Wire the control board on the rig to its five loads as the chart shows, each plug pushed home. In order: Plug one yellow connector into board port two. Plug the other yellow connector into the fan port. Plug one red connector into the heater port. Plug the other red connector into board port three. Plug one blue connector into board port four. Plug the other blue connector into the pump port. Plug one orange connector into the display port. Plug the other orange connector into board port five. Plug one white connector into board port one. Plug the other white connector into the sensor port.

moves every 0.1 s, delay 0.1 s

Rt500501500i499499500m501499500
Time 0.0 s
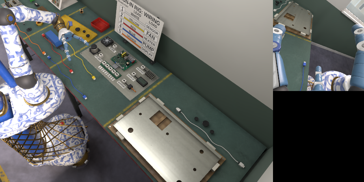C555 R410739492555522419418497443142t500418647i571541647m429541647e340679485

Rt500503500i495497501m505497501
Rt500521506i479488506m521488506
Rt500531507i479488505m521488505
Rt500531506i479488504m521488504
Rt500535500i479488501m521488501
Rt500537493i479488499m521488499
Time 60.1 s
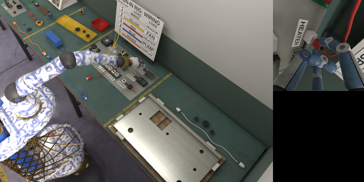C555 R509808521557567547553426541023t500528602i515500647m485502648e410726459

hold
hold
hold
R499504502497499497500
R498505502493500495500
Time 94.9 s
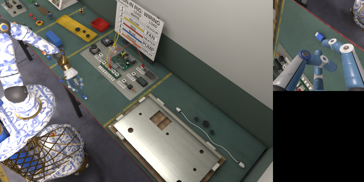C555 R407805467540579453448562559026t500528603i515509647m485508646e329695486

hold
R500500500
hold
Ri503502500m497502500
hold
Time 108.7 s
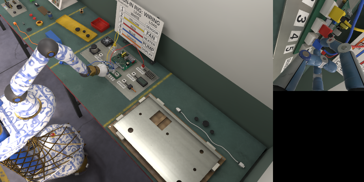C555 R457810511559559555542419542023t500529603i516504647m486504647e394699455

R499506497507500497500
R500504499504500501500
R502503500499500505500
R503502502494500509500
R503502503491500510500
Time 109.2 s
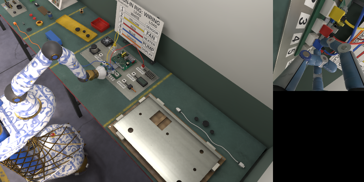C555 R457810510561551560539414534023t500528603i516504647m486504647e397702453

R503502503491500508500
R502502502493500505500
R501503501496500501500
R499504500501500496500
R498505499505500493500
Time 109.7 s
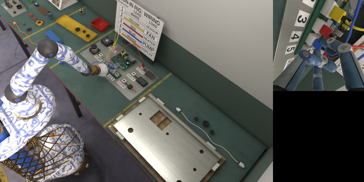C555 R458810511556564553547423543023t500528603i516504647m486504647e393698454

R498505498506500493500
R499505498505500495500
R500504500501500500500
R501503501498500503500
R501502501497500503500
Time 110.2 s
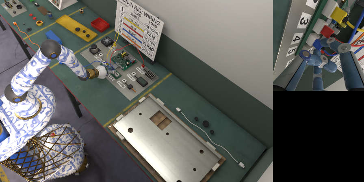C555 R457811511561554558540416537023t500528603i515505647m486504647e396701455

hold
hold
hold
R502503502496500504500
R504502503493500507500
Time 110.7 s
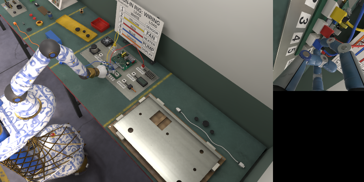C555 R457811511560557557542418539023t500528603i515504647m486503647e395700455

R503502503495500506500
hold
R501504500502500498500
R500505499505500494500
R499506499506500493500
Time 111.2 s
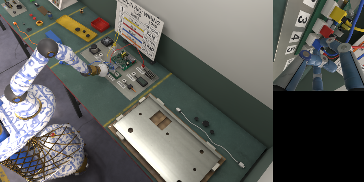C555 R457810511556562554546422543023t500528603i515504647m486503646e394698454

R499505499505500494500
R500504500501500499500
R501503501497500503500
hold
hold
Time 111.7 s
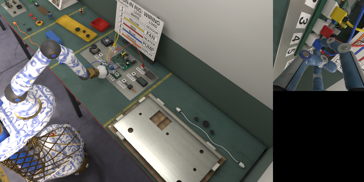C555 R457811511560556557541417538023t500528603i515504647m486503647e395700455

hold
R501500501
R501497501
R501497501
hold
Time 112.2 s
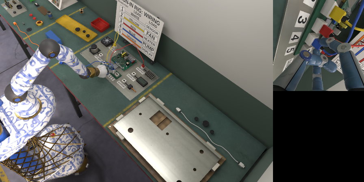C555 R457810511559557556542418539023t500528603i516502647m486501646e395699454

hold
R500499500
Ri502501500m496503500
Ri504502500m493504500
Rt500500499i505503500m491506500
Rt500500498i504504500
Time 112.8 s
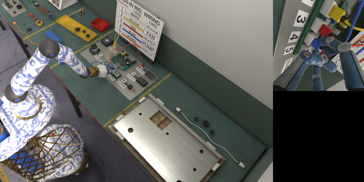C555 R458810511559557556542418539027t500528603i517502647m482503646e394699454

Rm500501500
Ri500501501m504498500
Rt500500501i497499501m505497500
Ri495496501
Ri495495500
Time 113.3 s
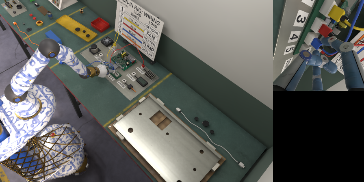C555 R458810511559557556542418539028t500528601i519505648m482504646e394699454

Rt500500501i498499499m502501500
Ri498502498
Ri499504497m501501500
Ri499505497
R499499499i498504497
R494494494i498502499
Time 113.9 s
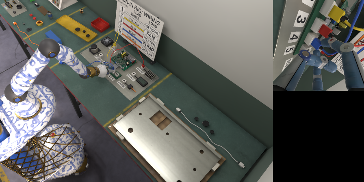C555 R457810511559557556542418539026t500529603i516507645m483504646e394699454

R489488489500500501500i500498501
R485481486498502506500i500499502m501502500
R483478484495504511500i500500502m501503500
R485476486493505514500m501503500
R488475490492505516500i500501500m501503500
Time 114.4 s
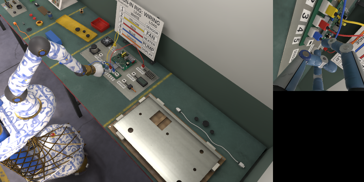C555 R452803505556563553549423541026t500529603i515507646m484506646e387690449

R492475492491505517500i500501500
R493475493491505517500
R490477495491506517500
R487479498491506517500
R482483503491505518500
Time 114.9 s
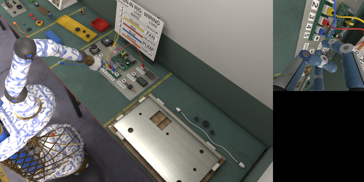C555 R445790501537586536574449544026t500528603i515508646m485509646e377682438

R480487507491505518500
R478492510490506517500
R477495512490506517500
R477497512491506517500
R476500513491506517500
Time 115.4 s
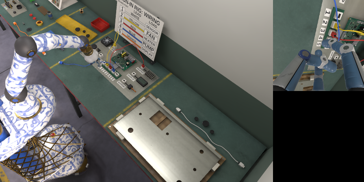C555 R433785504512598518589481542026t500529603i515508646m485509646e377682440

R475501514491506517500
R474502515492507517500e517515515
R473502516493508516500e516516515
R470503516493508516500
R468503518493509516500
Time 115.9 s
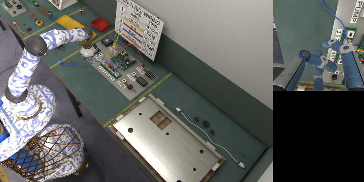C555 R418786511484599504594514530026t500529603i515508646m485509646e384688448

R467504518494510516500
R465504519495510516500
R463504519496511516500
R461504520497512515500
R460505520498513514500
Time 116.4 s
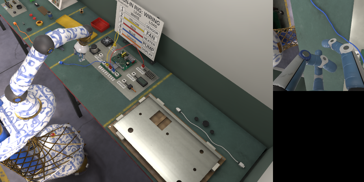C555 R399788521458591499590542510026t500529603i515508646m485509646e389695456

R460508519499514514500
R461512518500515513500
R464518516501515513500e510509501
R466524513501515512500e513512500
R471532510501512509500
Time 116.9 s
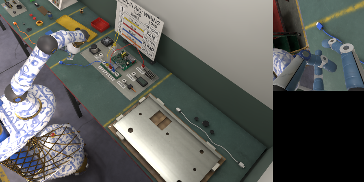C555 R378794531439578511577562488026t500528603i515508646m485509646e391699460

R475536507502508506500
R482529505502504503500
R489519503
R495509501
hold
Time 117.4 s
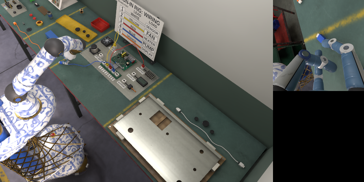C555 R368807534434573518570569482026t500529603i515508646m485509646e396707463

hold
R500500500
Ri503502500m497502500
hold
hold
hold
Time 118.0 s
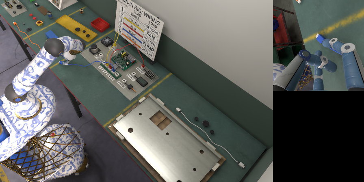C555 R368808534434573519571568482030t500529603i518510646m483510646e396707463

hold
hold
hold
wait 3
R492509502
R485517504
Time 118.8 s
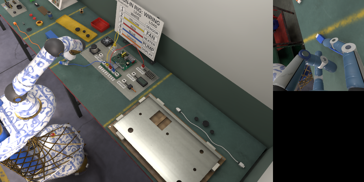C555 R367808534434573519571568482031t500529602i518510647m482510646e396707463

R485518504
R490514503
R495509501500500500500
R497505501
hold
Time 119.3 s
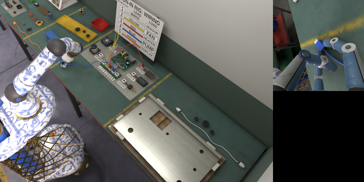C555 R362815536434573518570569482031t500529603i518510647m482510646e397711467

hold
hold
Ri491495500m509495500
Ri489494499m510494499
Ri489494499m511494499
Ri486494496m513494497
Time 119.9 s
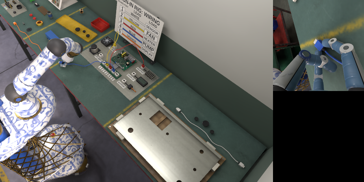C555 R361816536434573518571568482026t500529603i516508648m484508648e397711468

Ri484496494m515495495
Ri484497494
Rm515497494
hold
hold
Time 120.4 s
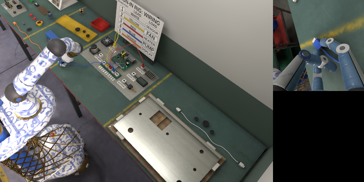C555 R361816536434573518571568482024t500528603i514504649m484505649e397711468

Ri491499497m509499498
Ri485495492m516495492
hold
hold
Ri485499493m515498493
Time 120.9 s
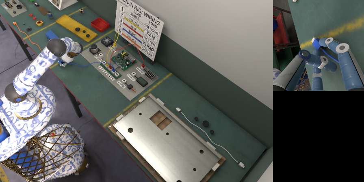C555 R361816536434573518571568482023t500529603i514501648m485503649e397711468

hold
hold
hold
hold
Ri490501497m510500497
Ri481496490m517496491
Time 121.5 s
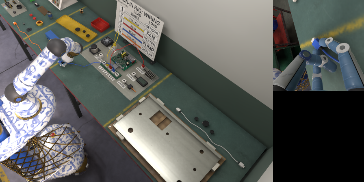C555 R361816536434573518571568482023t500528603i514502647m485503648e397711468

Rt500500499
hold
Ri482498491m517498492
Rt500500501
Rm518498492
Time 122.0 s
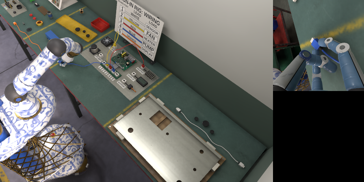C555 R361816536434573518571568482023t500529602i514500646m484501647e397711468

hold
hold
hold
hold
R500490500
R501479499500500499500
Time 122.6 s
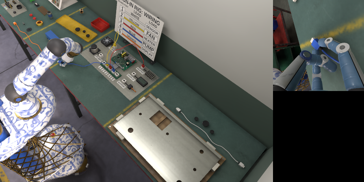C555 R361816536434573518571568482023t500529603i513500646m484502648e397711468

R506464498503499495500
R512452496507497491500
R518447495510496487500
R521448494510495485500e473461468
R524450493510495484500
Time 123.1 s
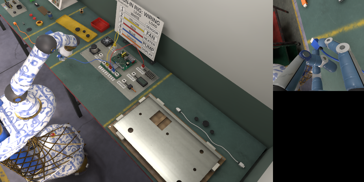C555 R366796535443579523579561490023t500529603i513500646m484502648e388695458

R526452493509495484500
R530455492509495484500
R534460492508495484500
R539465490507495483500
R542469490507495482500
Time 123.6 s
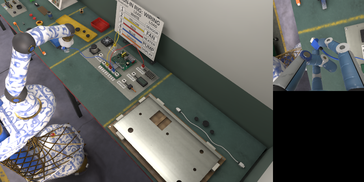C555 R382772531465588534594535506023t500529603i513500646m484502648e372680444

R544473489506495482500
R545476489505495482500
R547478492505494482500
R547479496504495481500
R548483504503495481500
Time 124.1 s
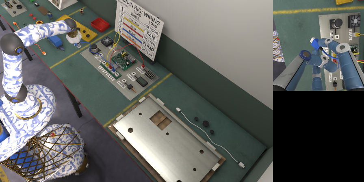C555 R403759526488590541599505516023t500529603i513500646m484502648e365676438

R548488513503495481500
R545494524503495481500
R541500531502496480500
R535507537501496480500
R529515539501496480500
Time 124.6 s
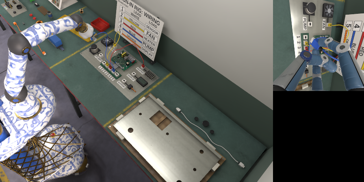C555 R431753534517587546591468526023t500529603i513500646m484502648e372680442

R514528534501496480500
R498539526500496480500
R488541515499497482500
R485539508499498485500e474501530
R485537503499498487500
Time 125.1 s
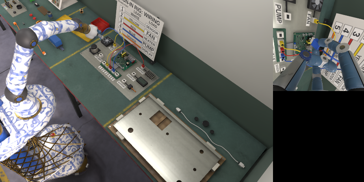C555 R438768549541578548574441532023t500529603i513500646m484502648e372684457

R487536502499498488500
R490533502498498490500
R492530502498499490500
R494531501498499490500e443537556
R494537503498499489500e448549555
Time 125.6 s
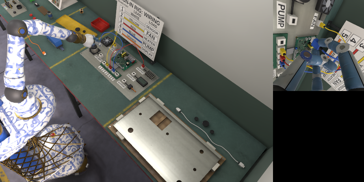C555 R433786550554570547559429537023t500529603i513500646m484502648e351691480

R496543501499500491500e459554548
R497534501500500494500e473543533
R497522500e486526517
Re494512507
hold
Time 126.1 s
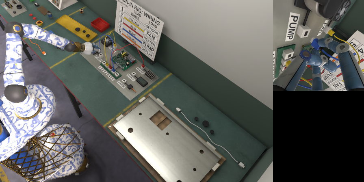C555 R431803551561563547550423539023t500529603i513500646m484502648e334711499

hold
R500501499
hold
R500500500
hold
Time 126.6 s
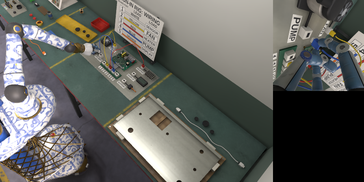C555 R431804551562563547549422539023t500529603i513500646m484502648e333712500

hold
R500504500
R500508500
R500510500
R500508500
R500506499
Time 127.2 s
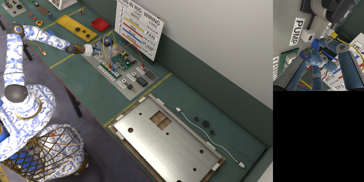C555 R431807551561563547550422539023t500529603i513500646m484502648e333714501

R500505500
hold
R500502500499499500500
hold
hold
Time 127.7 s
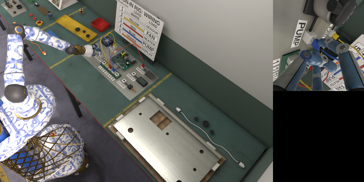C555 R431808551561563547549422540023t500529603i513500646m484502648e333716502

R499503501497500497500
R499505502494500495500
R500505502493501501500
R503503502495501508500
R505501500500500511500
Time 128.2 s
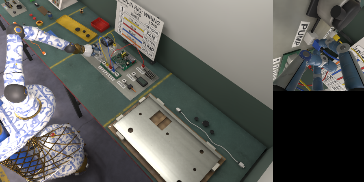C555 R430809551563565543547424545023t500529603i513502646m484504648e332716502

R504502498505500509500
R502504497509500504500
R500505496511500498500e480522514
R498506497509500492500
R497505499505501489500
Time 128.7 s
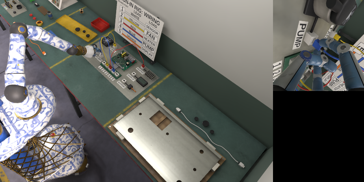C555 R431809550558564551553423536023t500529603i514503646m485504648e339712500

R498504501500501489500
R499503502495500492500
R500503503490500497500
R501503504489501503500
R503503503490501508500
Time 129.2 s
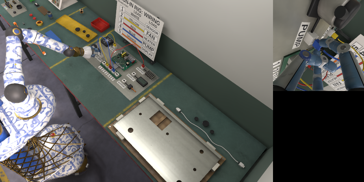C555 R430810551566559547544420541023t500529603i513503646m484505648e327723505

R505502502494500510500
R504503500501500506500
R501504498507500500500
R500504498506500498500
hold
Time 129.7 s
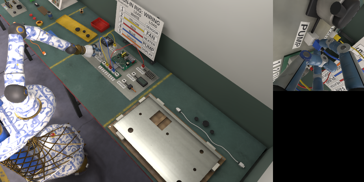C555 R430810551561564546550423541023t500529603i513503646m484505648e335715501

hold
hold
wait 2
R500503500499500499500
R500504500497500499500
R501505501495500503500
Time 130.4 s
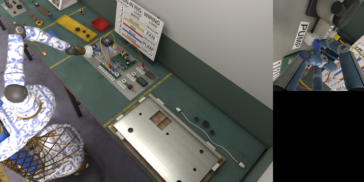C555 R431810551562563547549422540023t500528603i513503646m484505648e334716502

R503504501494500507500
R504502501497500507500
R502502500500500504500
R500504499504500499500
R499505498507500495500
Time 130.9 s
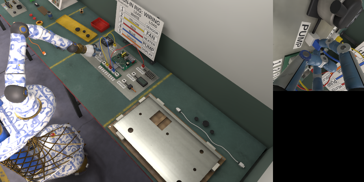C555 R431810551557569544554428544023t500529603i513503646m484504648e341710499

R498506497508500492500e464537519
R498505498507500490500
hold
hold
R502503501497501503500
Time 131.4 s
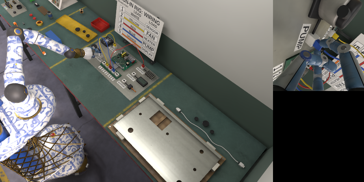C555 R430811550564557551545418535024t500529603i513504646m484506648e328724505

R502502502493501506500
R503502502492500507500
R503502502494500506500
R502503501499500502500
R501504500502500498500
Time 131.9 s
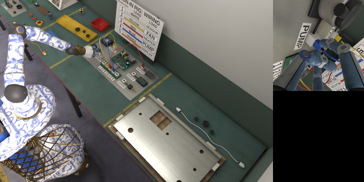C555 R430811550560566546551424541023t500529603i513503646m484505648e336715502

R500504500
hold
R501503500
R501503500500500500500
hold
